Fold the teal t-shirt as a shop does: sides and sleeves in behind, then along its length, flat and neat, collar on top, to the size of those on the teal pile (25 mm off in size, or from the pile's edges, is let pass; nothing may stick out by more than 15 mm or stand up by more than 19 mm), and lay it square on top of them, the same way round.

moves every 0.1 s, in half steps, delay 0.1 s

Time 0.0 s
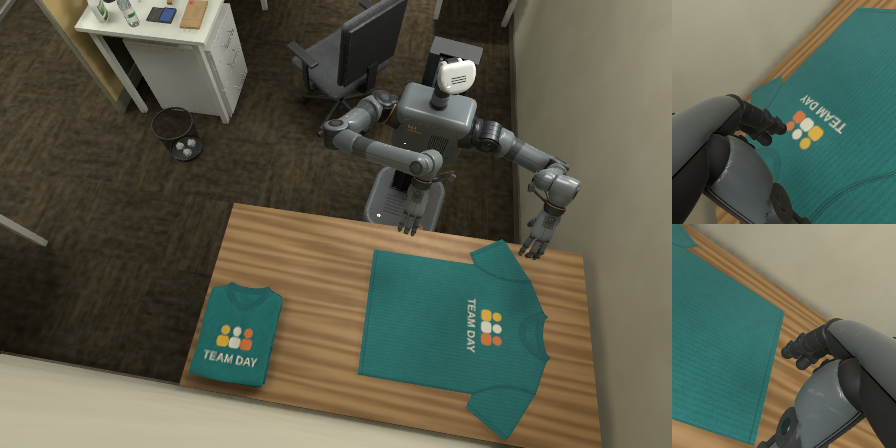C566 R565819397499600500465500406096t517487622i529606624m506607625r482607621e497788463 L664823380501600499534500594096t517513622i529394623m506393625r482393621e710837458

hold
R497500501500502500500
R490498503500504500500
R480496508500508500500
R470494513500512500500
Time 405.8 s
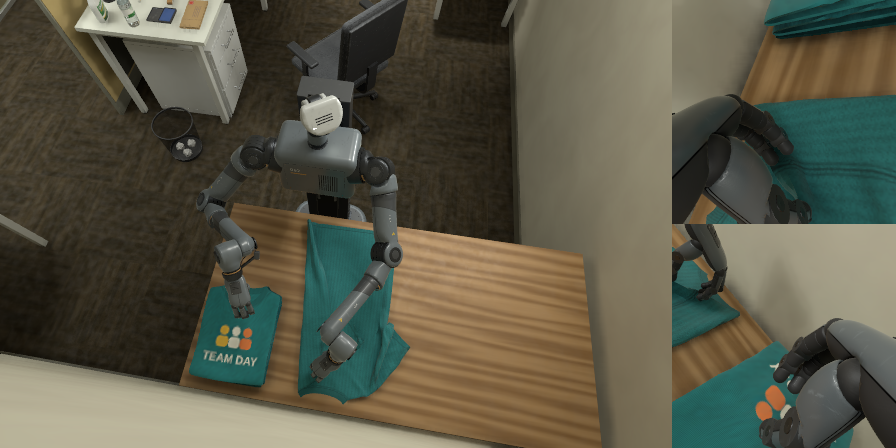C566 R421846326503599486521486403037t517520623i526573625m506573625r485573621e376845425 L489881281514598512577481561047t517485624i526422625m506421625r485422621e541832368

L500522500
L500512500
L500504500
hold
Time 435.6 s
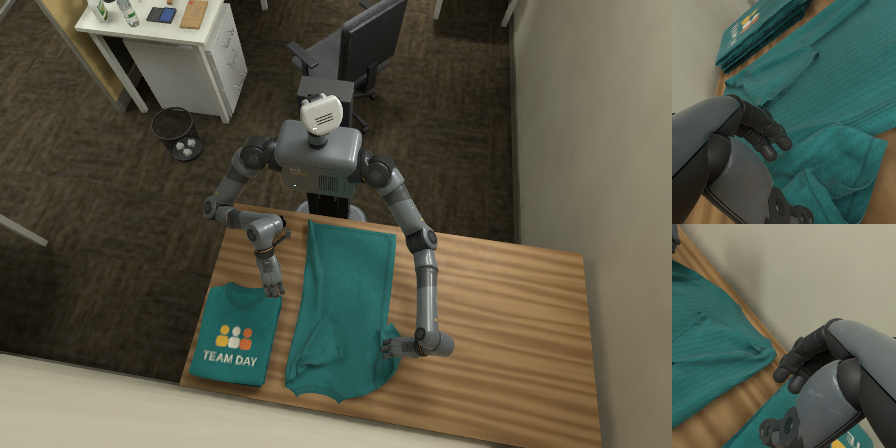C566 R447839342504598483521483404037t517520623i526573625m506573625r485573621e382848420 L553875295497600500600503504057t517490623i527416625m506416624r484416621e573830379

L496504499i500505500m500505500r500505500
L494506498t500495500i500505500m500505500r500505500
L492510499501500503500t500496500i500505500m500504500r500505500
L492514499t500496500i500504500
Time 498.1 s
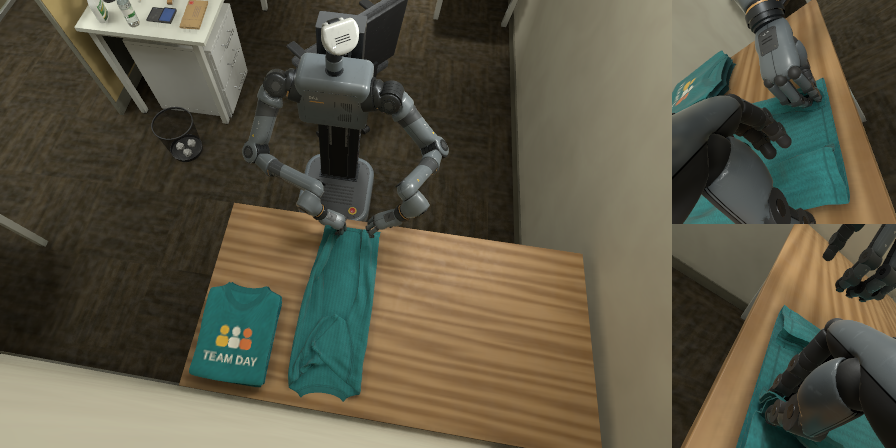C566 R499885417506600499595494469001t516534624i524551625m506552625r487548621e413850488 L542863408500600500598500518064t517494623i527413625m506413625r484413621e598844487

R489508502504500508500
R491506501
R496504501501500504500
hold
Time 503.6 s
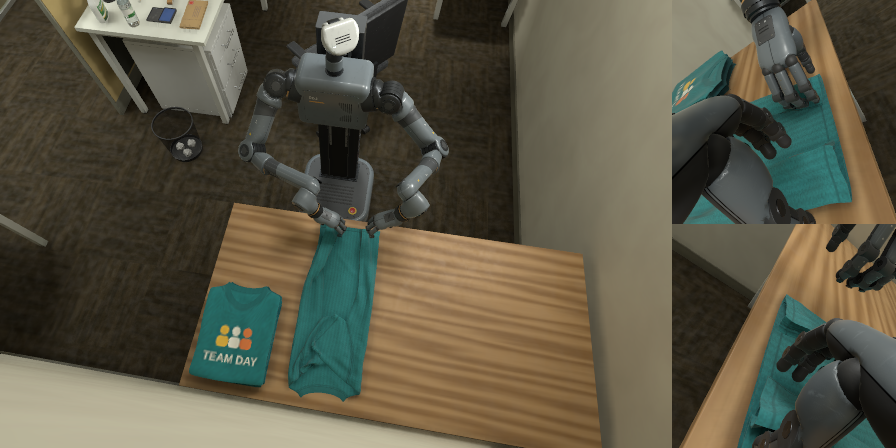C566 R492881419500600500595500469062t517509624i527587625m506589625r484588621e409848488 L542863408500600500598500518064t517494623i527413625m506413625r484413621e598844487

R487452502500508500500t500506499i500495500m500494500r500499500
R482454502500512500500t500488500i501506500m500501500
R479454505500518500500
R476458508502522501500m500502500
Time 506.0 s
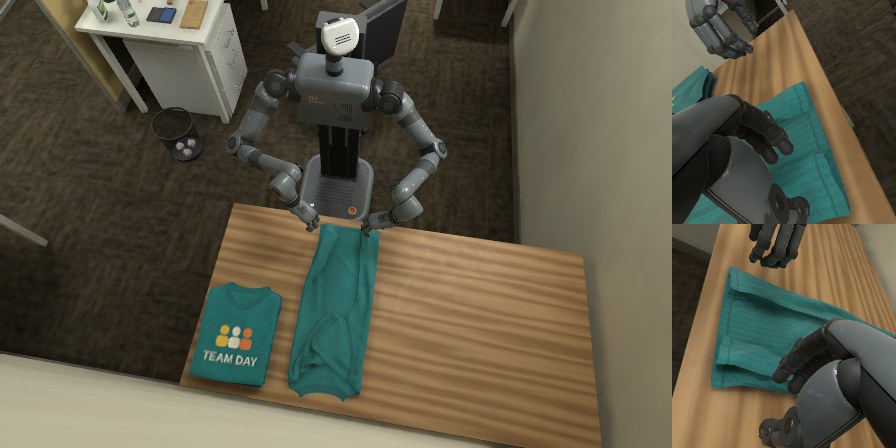C566 R468860414491599506582510444034t517521623i526572625m506572624r485571621e399841489 L537868409500600500600500504042t517480623i526423624m506421624r484419621e596845485

R485518469504476508500t500501500i500499500m500499500 L485520505500510500500m500499500
R485520469504480508500t500493501i500504501 L485522505500510500500
R487522470502482505500 L487522506500510500500
R491524471502484505500 L490522505500508500500
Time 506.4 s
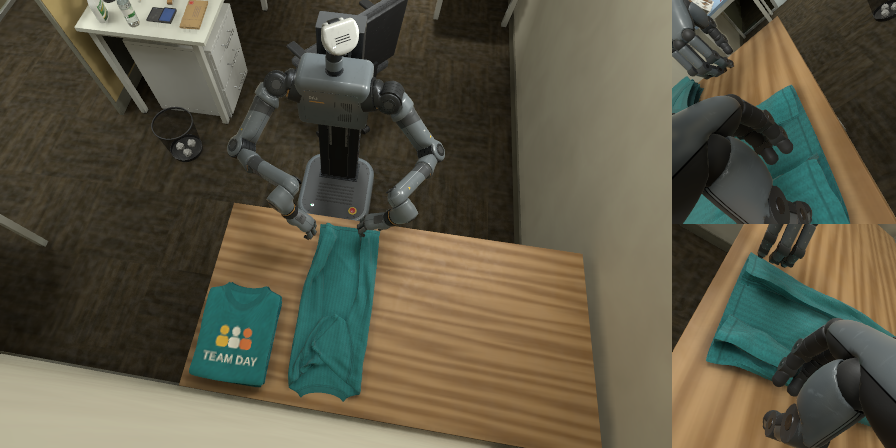C566 R464865407484598507590517459028t517526623i526569624m506570624r485571621e401837482 L534872411500600500600500496049t517486623i527420624m506420624r484419621e595846484

R491524471501486504500 L490520503500506500500
R493526472501490504500 L492522504500504500500
R495528473501492503500 L494522504500504500500
R494530475 L496522505
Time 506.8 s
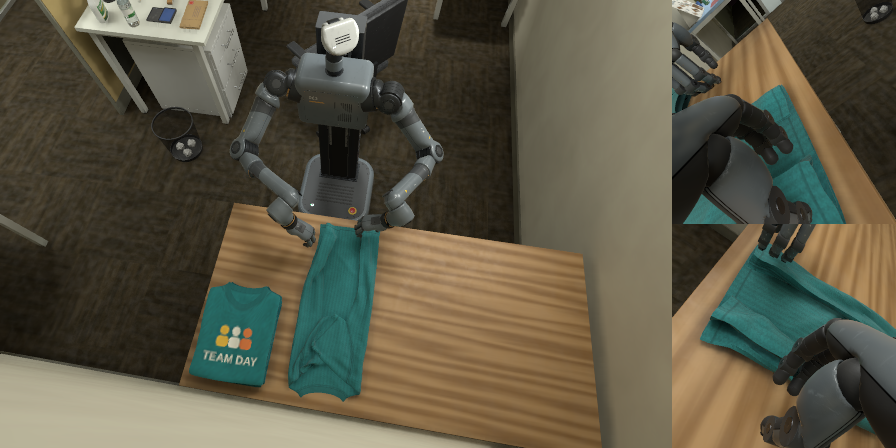C566 R463870401480598507592521468032t517523623i526571624m506570624r485571621e405834478 L532877411500600500600500492049t517486623i527420624m506420624r484419621e594847484

R496530475499498502500 L497522503
R498536476 L499524504
R502540477498500499500 L499522502
R504538482 L499520502
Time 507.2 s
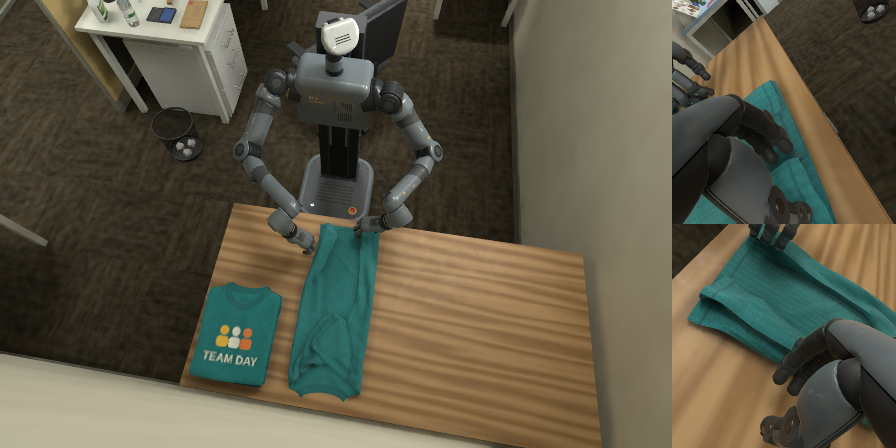C566 R462878395479598507593522470032t517523623i526571624m506570624r485571621e409834475 L532882412500600500600500491049t517486623i527420624m506420624r484419621e593849485

R503532486 L499516502
R503522491 L501510503
R502512494 L502506501
R501506498
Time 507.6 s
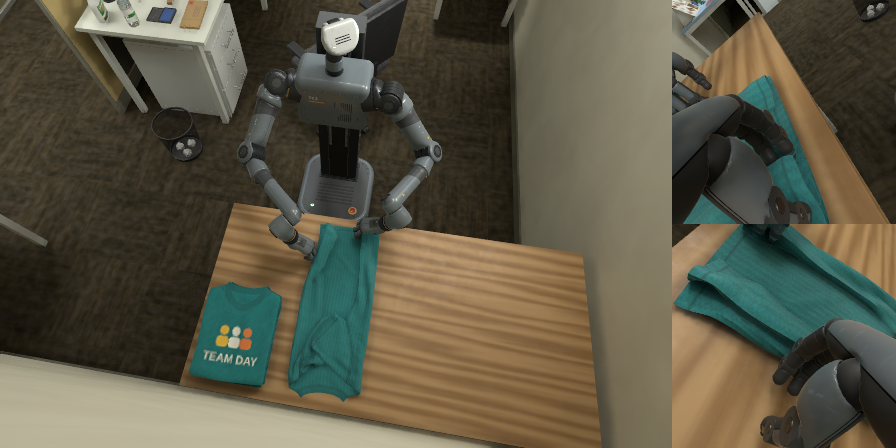C566 R463884392480598506593521470032t517523623i526571624m506570624r485571621e412835474 L532885412500600500600500491049t517486623i527420624m506420624r484419621e593849486

hold
hold
hold
L500502500
L498504499
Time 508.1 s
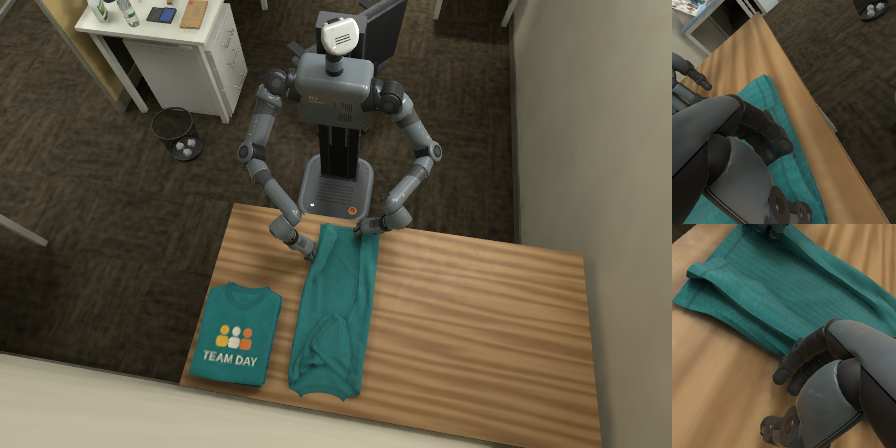C566 R463884392480598506593521470032t517523623i526571624m506570624r485571621e413835474 L532886412500600500600500491049t517486623i527420624m506420624r484419621e593849486

L498506499
L498506499
L498506499
L498506499
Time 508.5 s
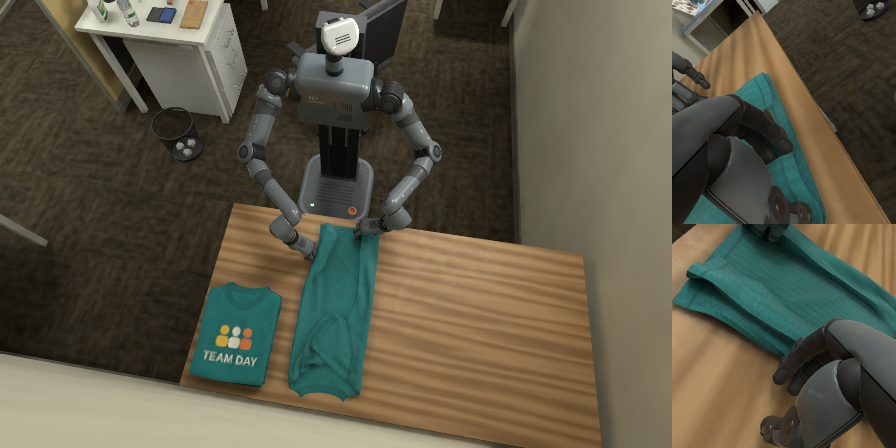C566 R463884392480598506593521470032t517523623i526571624m506570624r485571621e413835474 L531887412500600500600500491049t517486623i527420624m506420624r484419621e592850486

L498506499
L500500500
hold
Lm500499501
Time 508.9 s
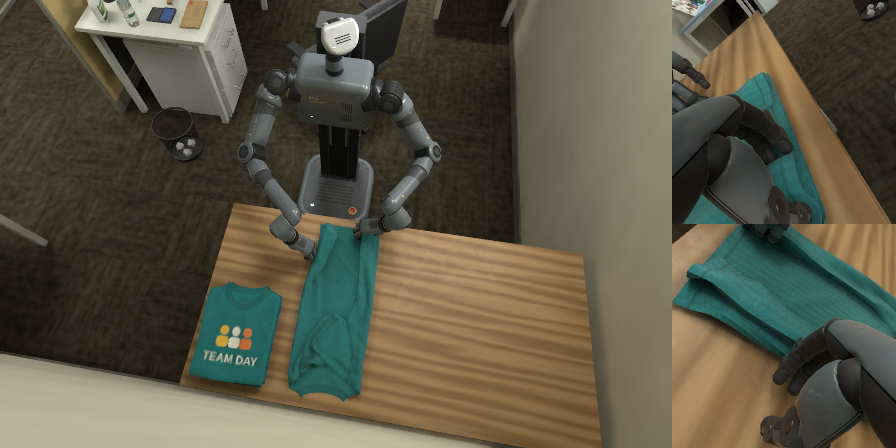C566 R463884392480598506593521470032t517523623i526571624m506570624r485571621e413835474 L531887412500600500600500491049t517487623i527421624m506421624r484419621e592850486

hold
Lm500499500
Li500499501
hold
Lt500506500i501493500m500492500r500495500
L497502501t500511500i501485499m500485500r499489500
L496504501t500514500i502480498m500480499r499486500
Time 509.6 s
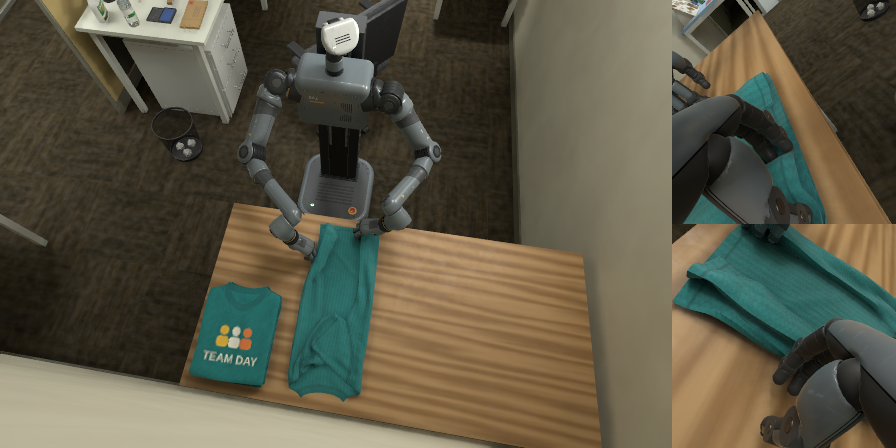C566 R463884392480598506593521470032t517523623i526571624m506570624r485571621e413835474 L531887412500600500600500491057t517489623i527417625m506416625r484417621e592850486

L496502501i502483498m500483499
L496502501i501489499m500489499
L496502501t500502500
L496502501i500504501m500499500
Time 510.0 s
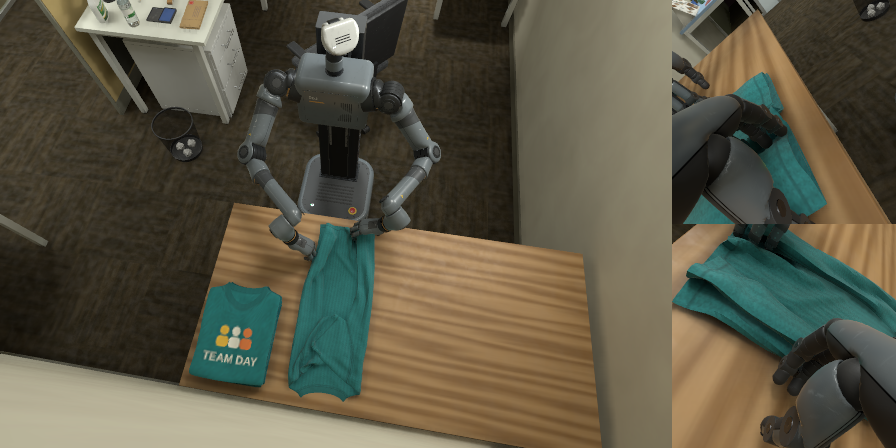C566 R463884392480598506593521470032t517523623i526571624m506570624r485571621e413835474 L530888412500600500600500491089t517501623i529396623m506397624r483405621e592850486

Li499508501m500501500
L497502501i499508501m500503501
L497504501i499506501m500504501
L497504503i500505501m500505501
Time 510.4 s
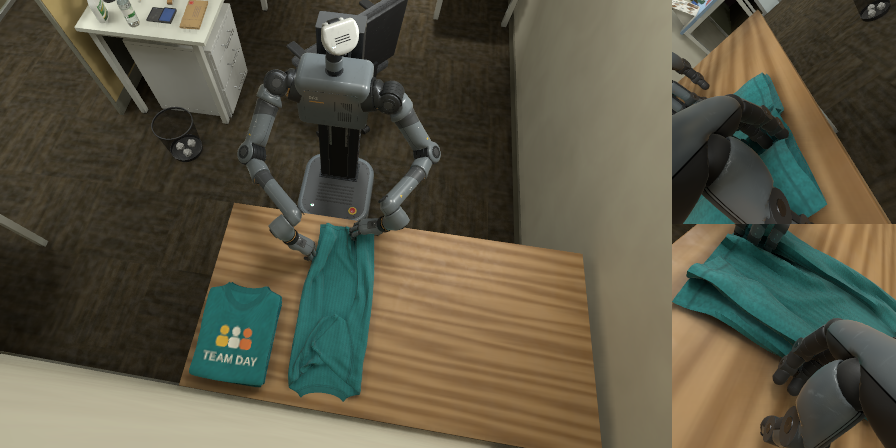C566 R463884392480598506593521470032t517523623i526571624m506570624r485571621e413835474 L530888412500600500600500491085t517502623i528402624m506399624r483404621e592850485

L497504501m500505500
L497504501i500504500m500504500
L497504501i500503500m500503500
Lm500503500
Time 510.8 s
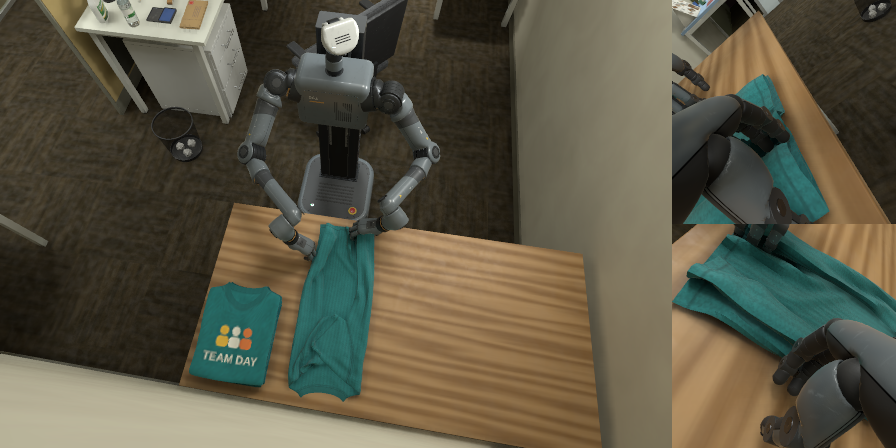C566 R463884392480598506593521470032t517523623i526571624m506570624r485571621e413835474 L529888412499600500600501491081t517502623i528406625m506403624r483404621e591850485

Lm500502501
Lm500502501
Li500501501
Li500500501
L502504501499500496500
Li500499500m500501500
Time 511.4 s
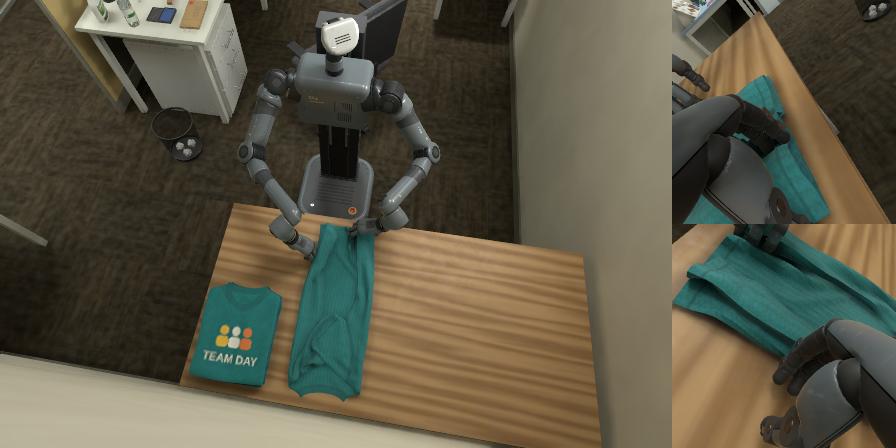C566 R463884392480598506593521470032t517523623i526571624m506570624r485571621e413835474 L528888412499600500600501491080t517502623i528406625m506405625r483404621e591851485

L500502500500500494500
L500502500501500492500
L502502501501500492500
L504502499499500491500i500499499
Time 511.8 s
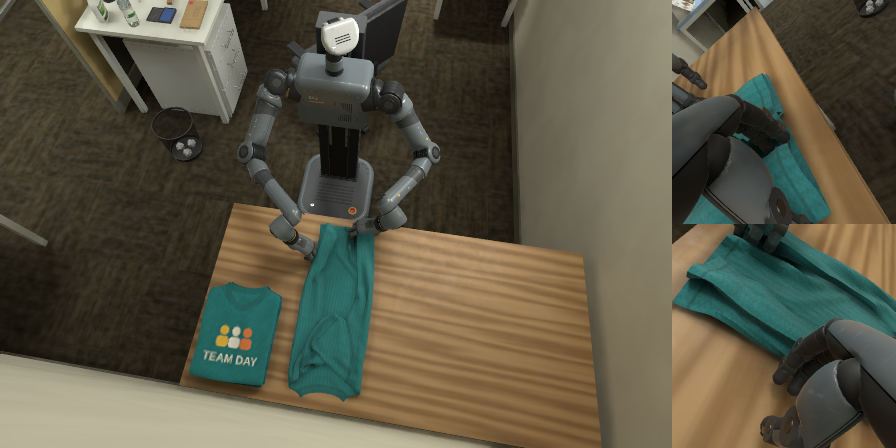C566 R463884392480598506593521470032t517523623i526571624m506570624r485571621e413835474 L528887412503600500600497491080t517502623i528406625m506405625r483404621e591850485

L504502499499500491500i500499499
L506502500
L509502499500500494500m500501500
L511504498
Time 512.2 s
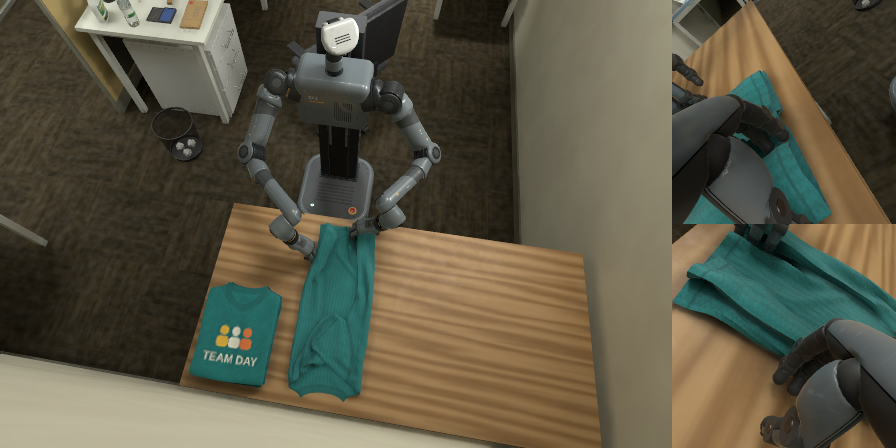C566 R463884392480598506593521470032t517523623i526571624m506570624r485571621e413835474 L529887412506600499599494492081t517502623i528404624m506404625r483404621e591849484

L513504498499500496500i500500501
L518502498
L520502497501498496500i500501501
L520504497
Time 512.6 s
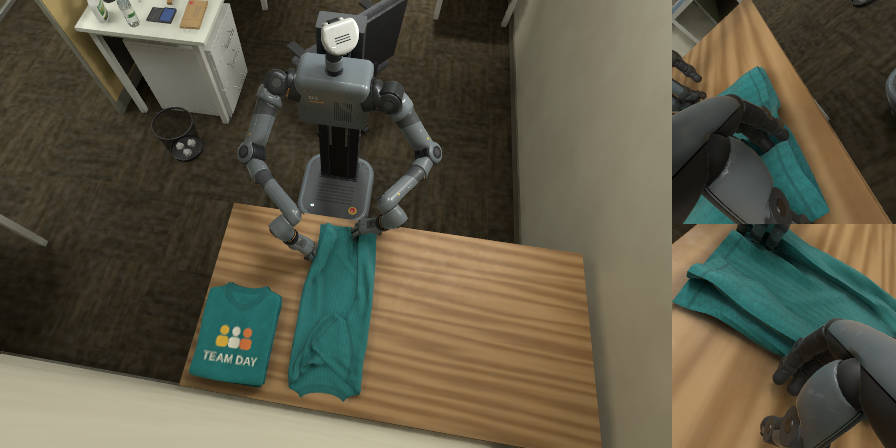C566 R463884392480598506593521470032t517523623i526571624m506570624r485571621e413835474 L532887412508600499599492492082t517502623i528403625m506404624r483404621e592849484

L516502497501500496500i500503500
L511502500
Li500503500
L504502499
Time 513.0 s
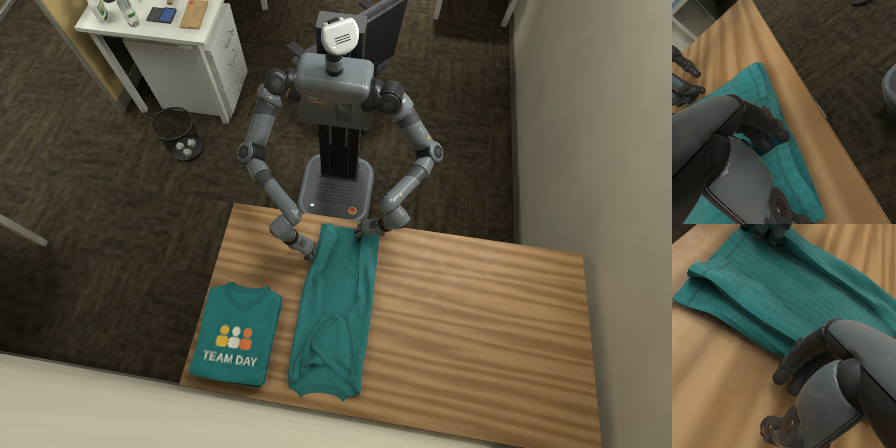C566 R463884392480598506593521470032t517523623i526571624m506570624r485571621e413835474 L534886411509600500599491492081t517502623i528404625m506405624r483404621e593848484

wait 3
R503500499
R504498499 Li500501501
R511498500 Lm500500501
R515496499
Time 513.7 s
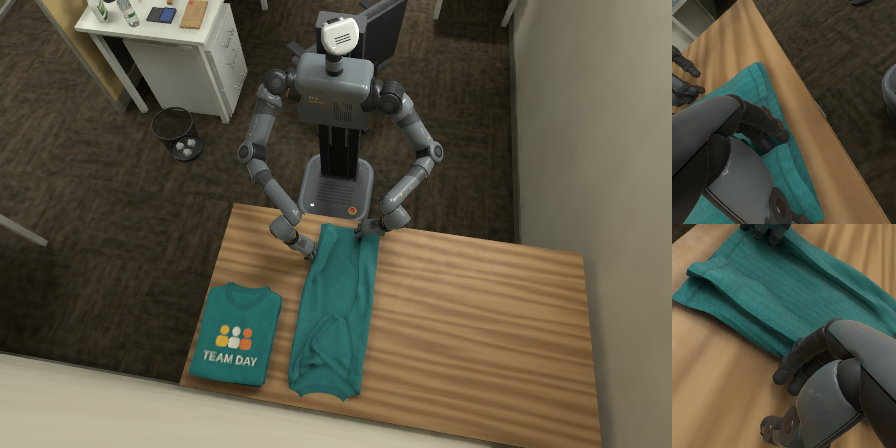C566 R463884392480598506593521470032t517523623i526571624m506570624r485571621e413835474 L535886411509600500599491492081t517502623i528405625m506405624r483404621e593848484

R520496498
R522498497 Li500501500
R524502498
R524504498 Lm500500499
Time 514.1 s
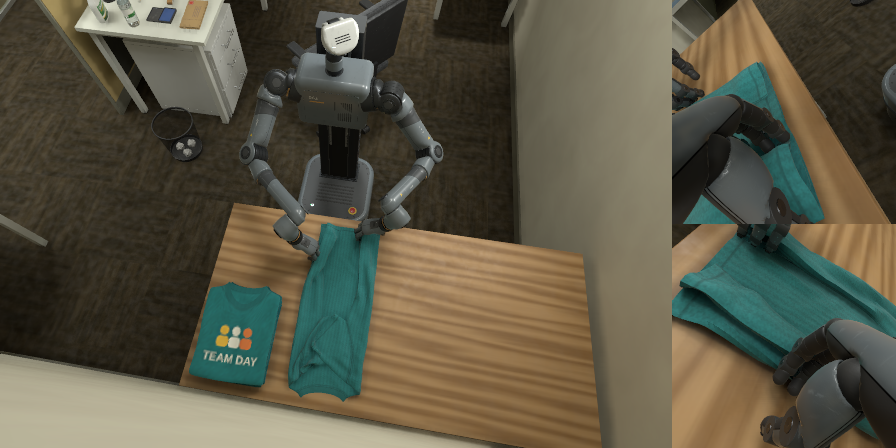C566 R467883392480598506593521470032t517523623i526571624m506570624r485571621e415835473 L535886411509600500599491492081t517502623i528405625m506404625r483404621e593848484

R525506496
R525506496
R525506496
R525504496 Li500501499
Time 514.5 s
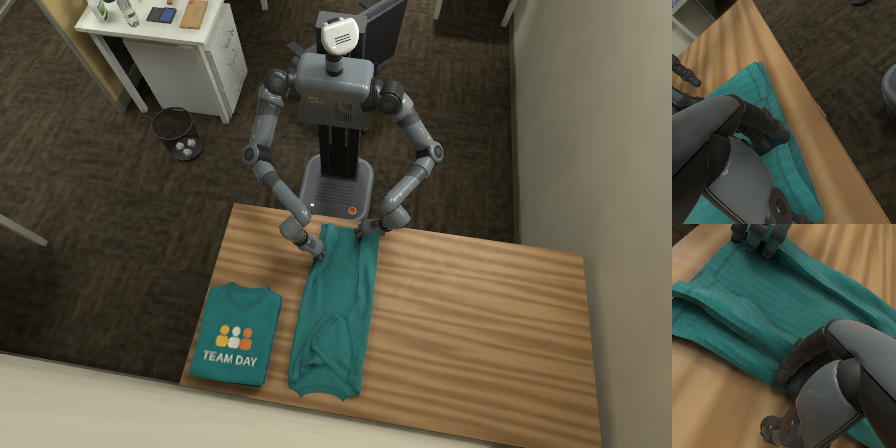C566 R473885391480598506593521470032t517523623i526571624m506570624r485571621e419835471 L535886411509600500599491492081t517502623i528405625m506404624r483404621e593848484

R527504497
R525504496
R525502496
R527502497m500501501 Lm500501501
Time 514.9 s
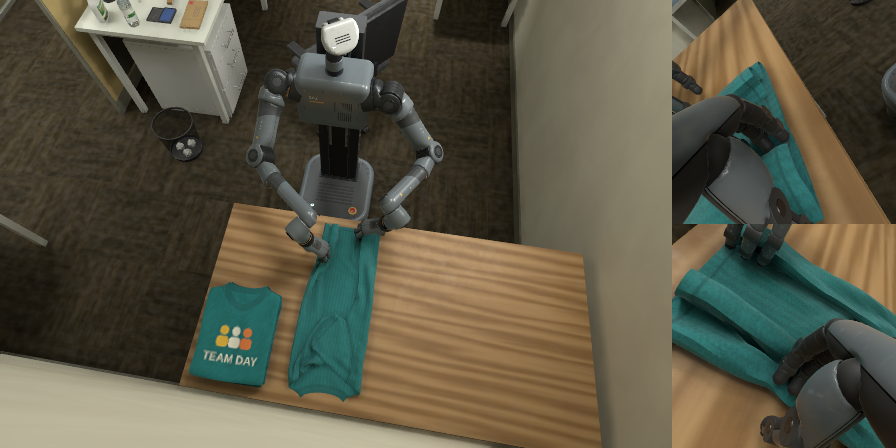C566 R478885390480598506593521470031t517523623i526570624m506570624r485571621e423834470 L535886411510600500599490492081t517502623i528405624m506404624r483404621e593848484

R525502496 Li500500501
R527502497i500500501
R527500497
R527500497
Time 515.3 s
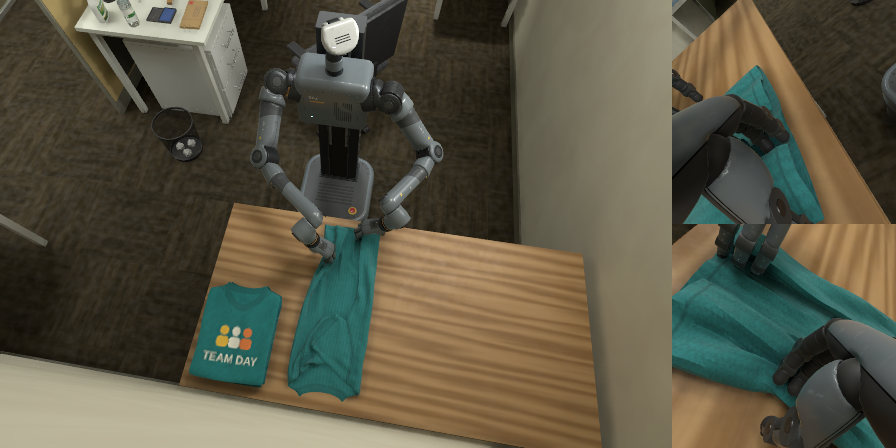C566 R483885390480598506593521470032t517523623i526570625m506570625r485571621e427833468 L535886411510600500599490492081t517502623i528405625m506404625r483404621e593848484

R525502494i500501500m500501500
R525502494
R527500497
R524500498i500502500
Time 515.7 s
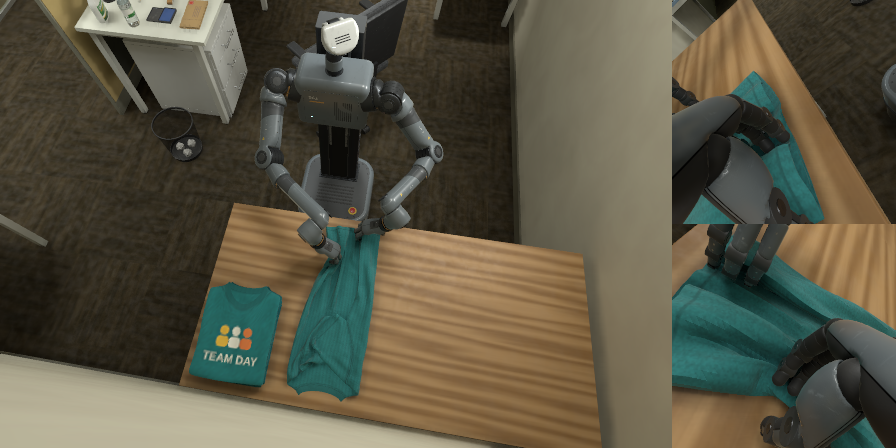C566 R489885389480598506593521470031t517523623i526570625m506570625r485571621e432832467 L535886411510600500599490492081t517502623i528405625m506404625r483404621e593848484

R520502497 Lm500501500
R516502497m500501500
R511500498 Li500499500
R507500498
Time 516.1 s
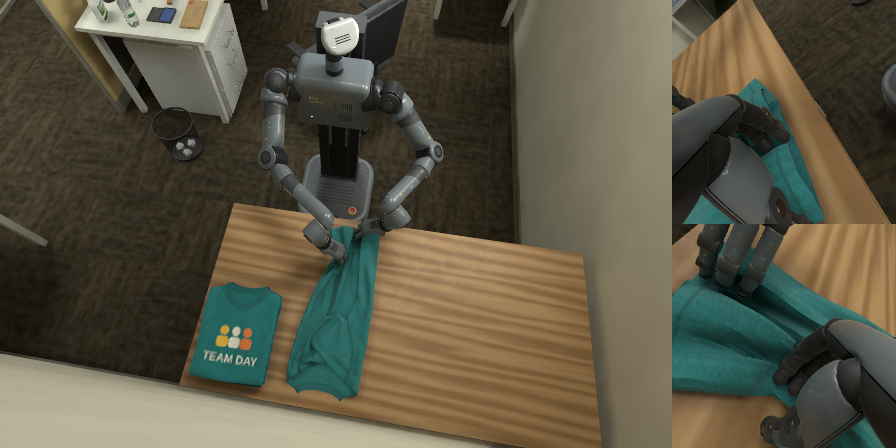C566 R494886388480598506593521470032t517523623i526571625m506571625r485571621e435831466 L535886411510600500599491492081t517502623i528405625m506405625r483404621e593848484

hold
hold
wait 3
R501502498 Li500499499m500500499
hold
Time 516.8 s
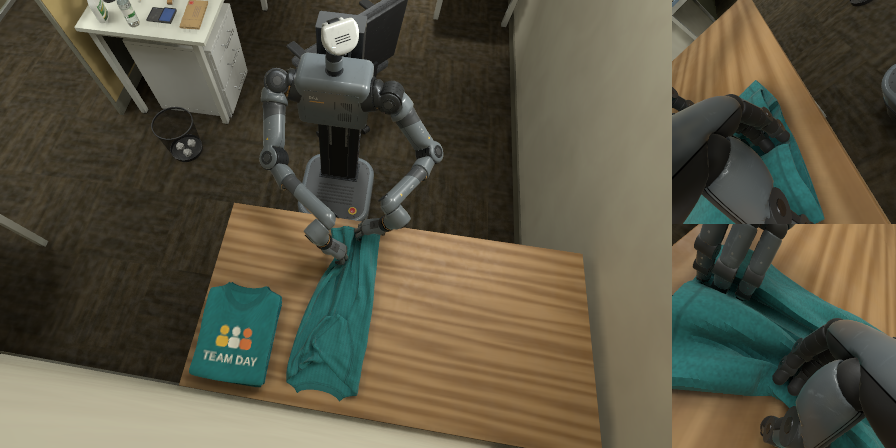C566 R495885388480598506593521470032t517523623i526571625m506571624r485571621e436831466 L535886411510600500599491492081t517502623i528405625m506405625r483404621e593848484

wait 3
Lm500500501
hold
R498502499 Li500500501m500501501
R496502501
R491502501m500501501
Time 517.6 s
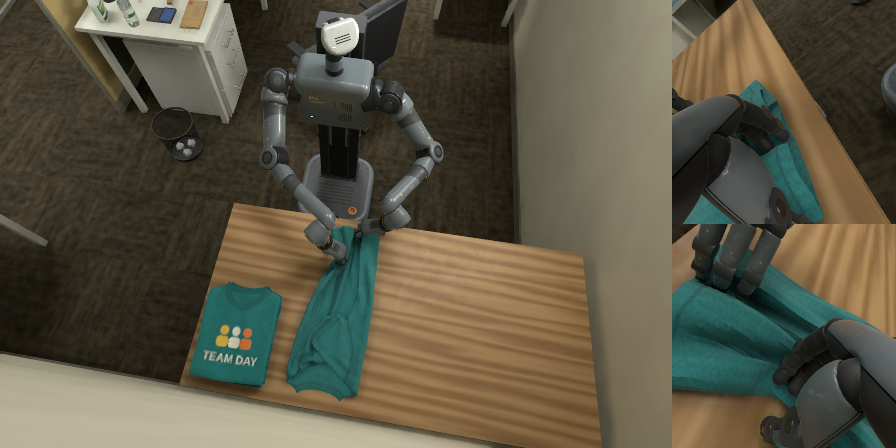C566 R495886388480598506593521470032t517523623i526571625m506571624r485571621e436831466 L535886411510600500599490492081t517502623i528404624m506404625r483404621e593848484

R487502502
R482500502
R480500503i500499500
R478500503m500499500
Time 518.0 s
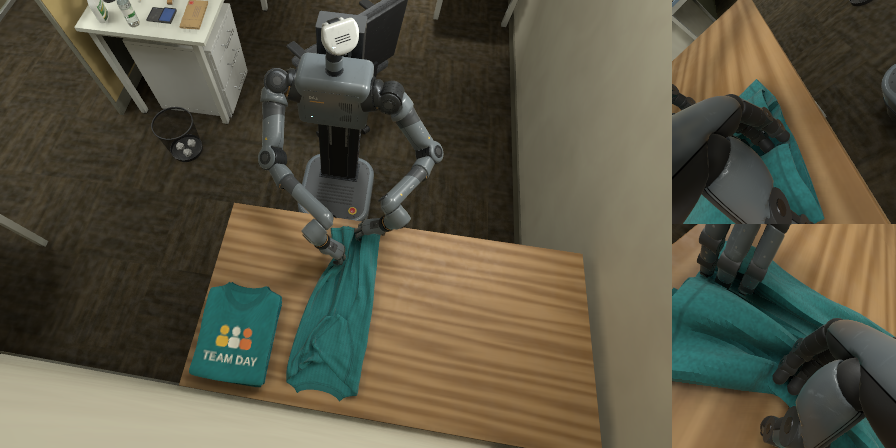C566 R492886388480598506593521470033t517523623i526571625m506572625r485571621e434832467 L535886411509600500599491492081t517502623i528405625m506404625r483404621e593848484

R476500502
R478500503
R478500503m500499499
R478498503 Li500500499
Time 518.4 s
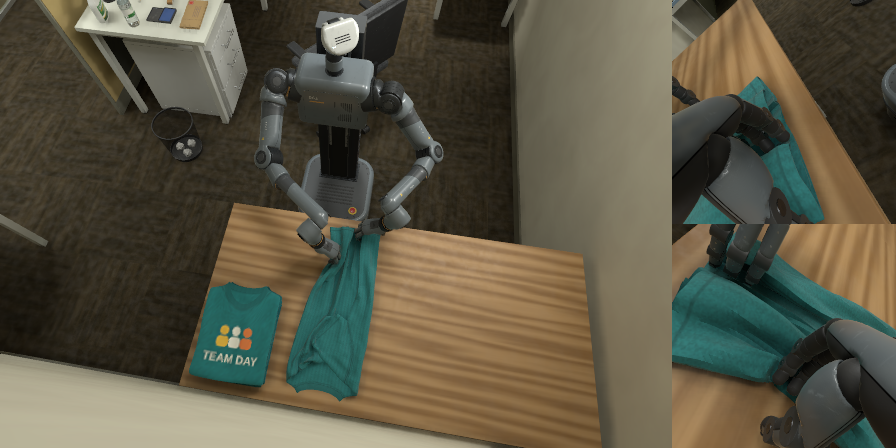C566 R487885389480598506593521470032t517522623i526571625m506571625r485571621e430833468 L535886411509600500599491492081t517502623i528405625m506404625r483404621e593848484

R480498503
R478500503
R478502503503498499500
R478502503
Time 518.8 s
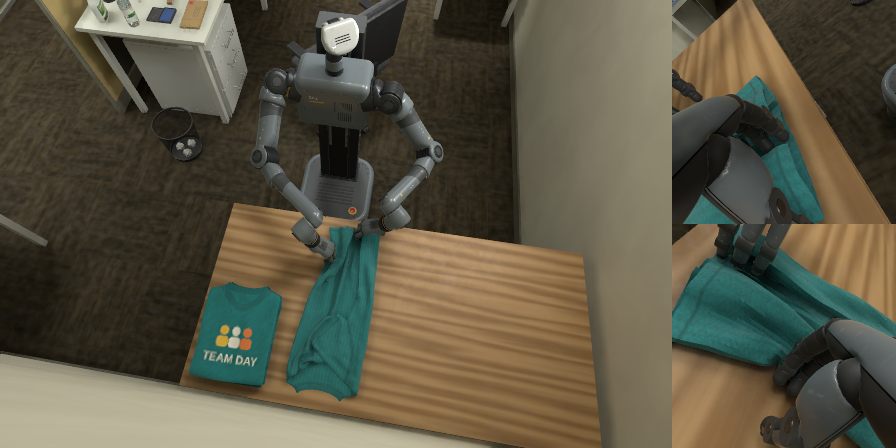C566 R482885390480598506593521470032t517522623i526570625m506570624r485571621e426834469 L535886411509600500599491492081t517502623i528405624m506405625r483404621e593848484

R480502503 Li500500501
R482502502
R487502502
R489502500
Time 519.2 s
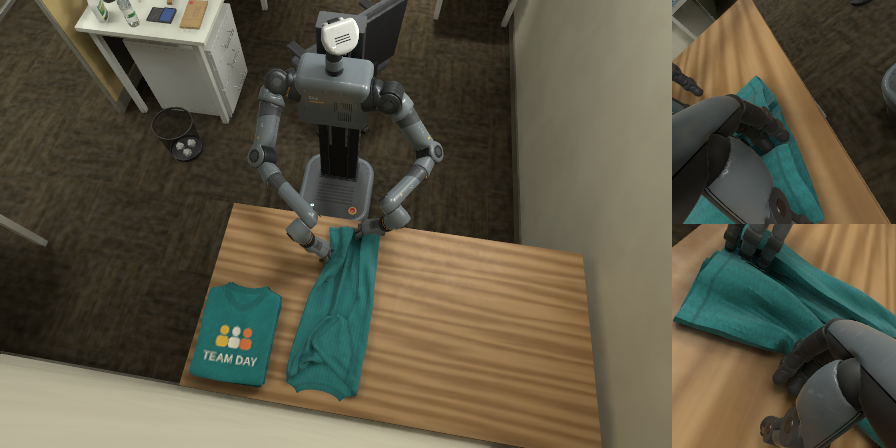C566 R478886391480598507593521471032t517522623i526570625m506570624r485571621e423834470 L535886411510600500599490492081t517502623i528405625m506405625r483404621e593848484

hold
hold
R500500500
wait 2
R497492501498502499500t500494500i501506500m500507500r499507500
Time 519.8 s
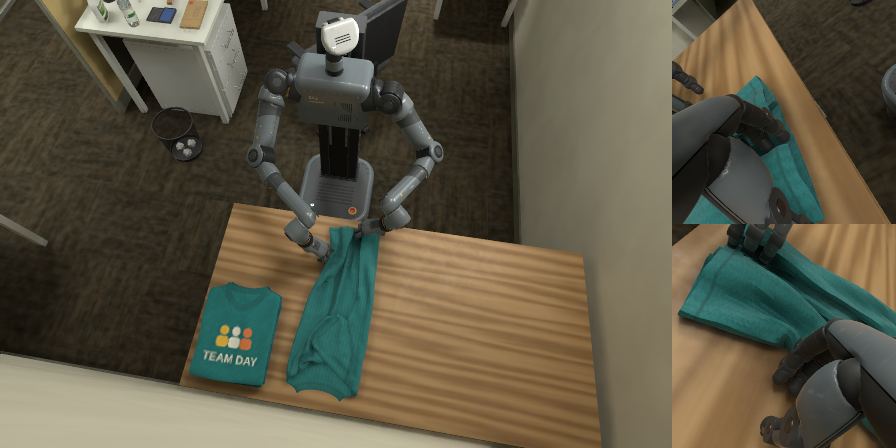C566 R476886391480598507593521471032t517522623i526570625m506570624r485571621e422835470 L535886411509600500599491492081t517502623i528405625m506404625r483404621e593848484

R496480501499504497500t500490500i501510500m500511500r499511500 Li500500499m500500499
R494464504498508495500i501509500
R493454508496512494500
R491446514496516492500
